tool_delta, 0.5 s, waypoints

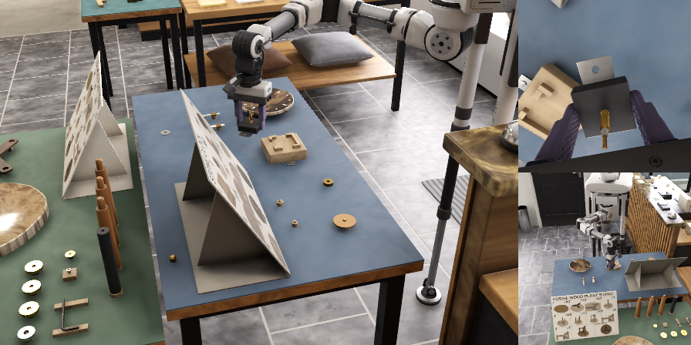R -45 743 1447, 0 100 1, -92 0 38, 55. Base. Camera 834, -2 53 85, 100 3 0

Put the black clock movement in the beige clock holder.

R480425513501500588488 B500500500
